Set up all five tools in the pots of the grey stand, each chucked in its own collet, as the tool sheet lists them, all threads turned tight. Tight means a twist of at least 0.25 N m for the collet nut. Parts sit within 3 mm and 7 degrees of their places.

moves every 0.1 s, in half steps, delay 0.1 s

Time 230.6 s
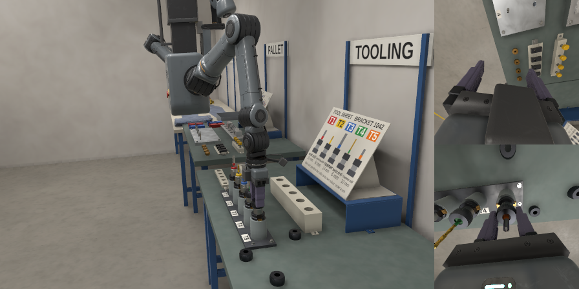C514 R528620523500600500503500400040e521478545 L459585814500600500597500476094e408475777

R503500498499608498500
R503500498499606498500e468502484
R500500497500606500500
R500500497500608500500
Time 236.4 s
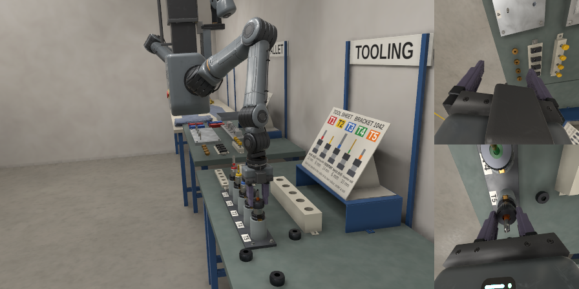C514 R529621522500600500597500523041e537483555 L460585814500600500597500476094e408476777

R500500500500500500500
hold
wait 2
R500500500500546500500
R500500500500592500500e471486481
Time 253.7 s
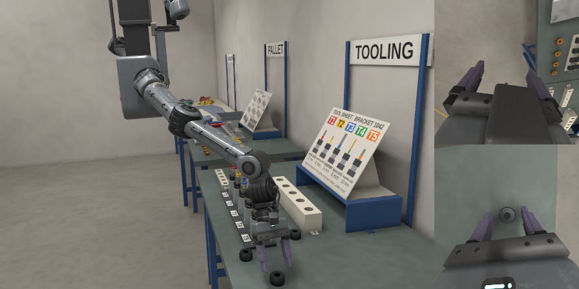C514 R535643462512591459404500473061e472548529 L409585805500600500597500476094e357476769

R504526505
R504532505
R501532502
R500524500
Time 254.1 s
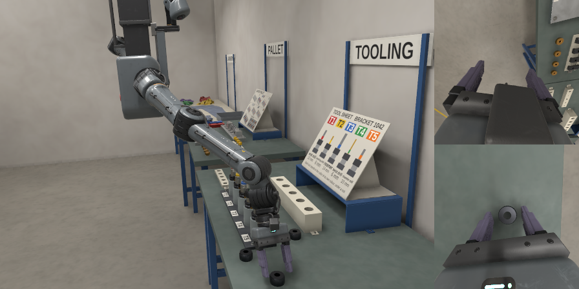C514 R536648463512591460404500473061e475551533 L409585806500600500597500476094e357476769

R500514500
R499506498
hold
hold
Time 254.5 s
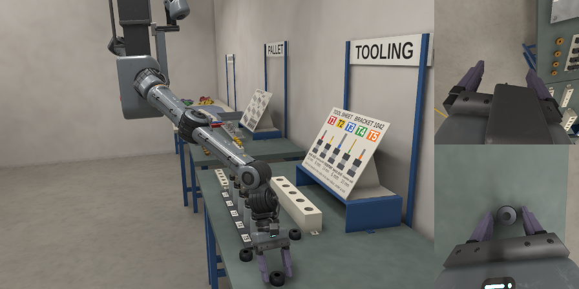C514 R535651463512591460404500473061e479554536 L409585805500600500597500476094e357476769

R500500500500500500460
R500500500500500500460
R500502500500500500460
hold
R500500500500500500460
R502500499500500500460
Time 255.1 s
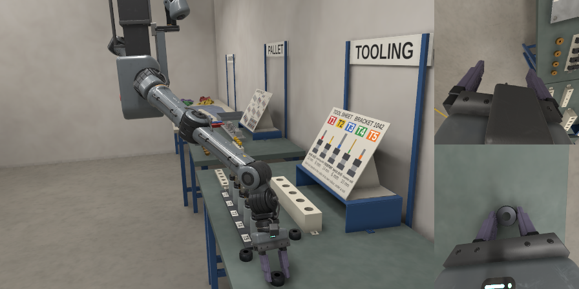C514 R535652463512591460404500473040e479555537 L409585806500600500597500476094e357476769

hold
hold
hold
hold
hold
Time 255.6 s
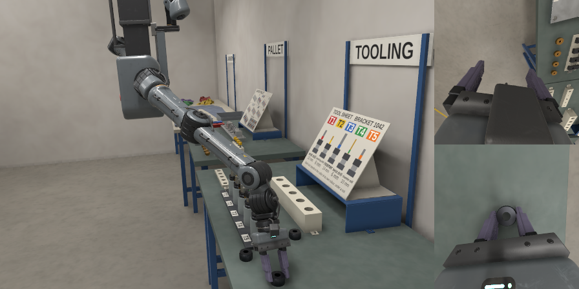C514 R536652463512591459404500473040e480555538 L409585805500600500597500476094e357476769

R500476500
R500448503
R497420502
R497404512
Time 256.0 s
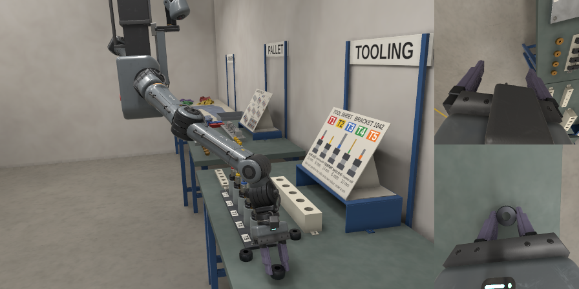C514 R536642463512591459404500473040e471547528 L409585805500600500597500476094e357476769

R496398525
R494400536
R493408548
R492416560
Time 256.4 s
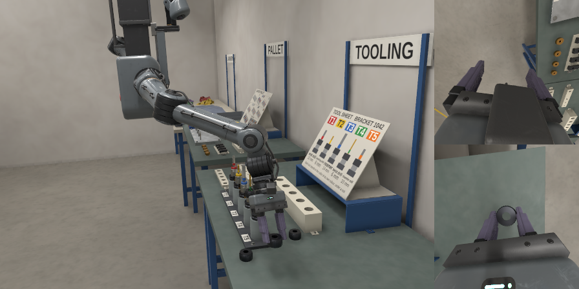C514 R535622470512590459404500473040e462535521 L409585805500600500597500476094e357476769

R490428574
R487438584
R487450591
R488460595
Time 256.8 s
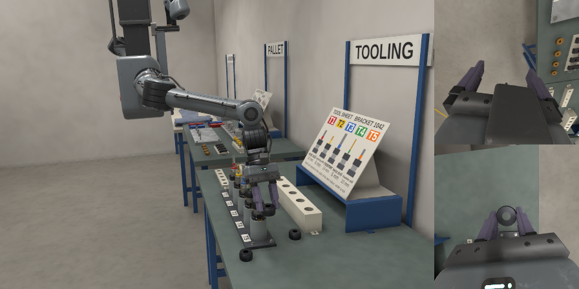C514 R532606489512590459404500472040e454522517 L409585805500600500597500476094e357476769

R486470599
R486476597
R491484566
R497494530
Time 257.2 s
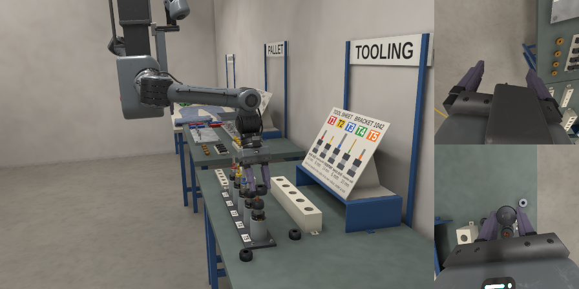C514 R529601508512591459404500473040e454522517 L409585806500600500597500476094e357476769

R499496516
R498496514
R497496512e500500500
R498496511e500500500
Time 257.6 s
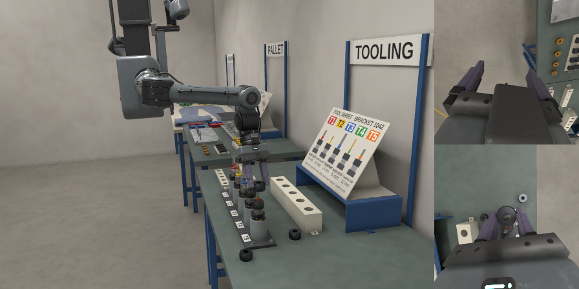C514 R529600511512591460404500473040e454522517 L409585806500600500597500476094e357476769

R499496513e510480503 Le501498502
R502496516e512470503
R501496522e518456507
R504492529e521444509
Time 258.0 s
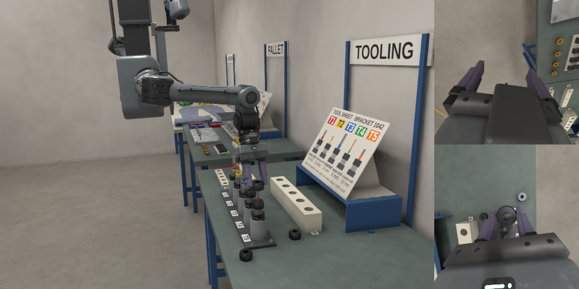C514 R527600512511591459403500474040e454520517 L409585806500600500597500476094e357476769

R506490535e529438513
R508494539e527448513
R504500532e519474509
R499498518
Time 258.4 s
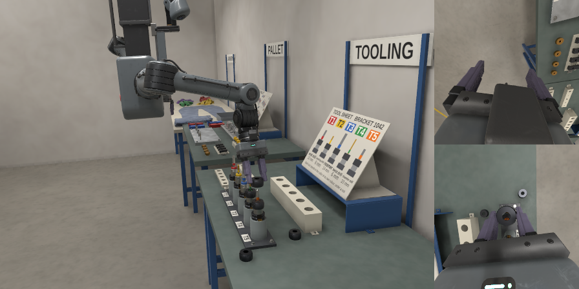C514 R528599518512591459404500473040e458511519 L409585806500600500597500476094e357476769

R495496524
R492486558e528438522
R490478589e553398546
R487476601e563390563
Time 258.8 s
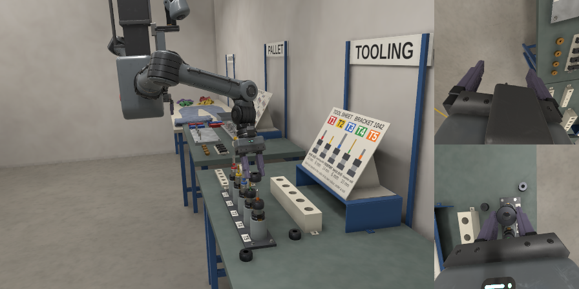C514 R527596530512590459404500473040e464499524 L409585805500600500597500476094e357476769

R484478603e561406570
R483480602e556434566
R484484603
R487488601
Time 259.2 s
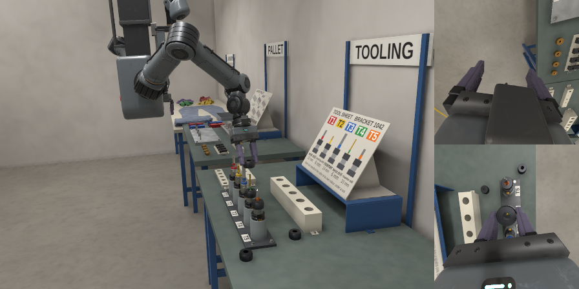C514 R524592549512590459404500473040e474485535 L409585805500600500597500476094e357476769

R487496594
R489508577
R493516555
R495518531e526512523
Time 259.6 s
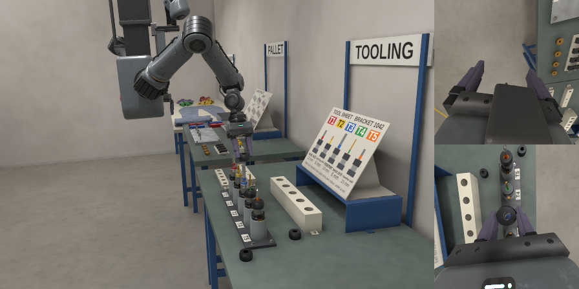C514 R521593569512591459404500473040e488480551 L409585806500600500597500476094e357476769

R498516511e514518502
R501508502e506512498
Re502504499
R500500500
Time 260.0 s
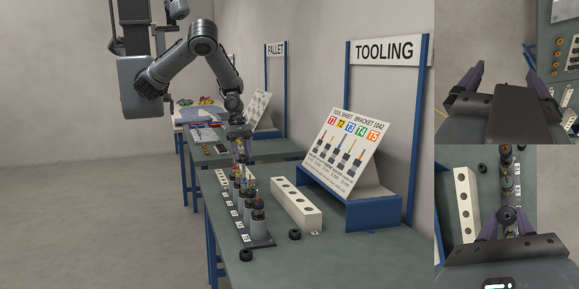C514 R521595571511591460404500473040e490482551 L409585805500600500597500476094e357476769

hold
R500500500
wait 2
R500516500
R500532500
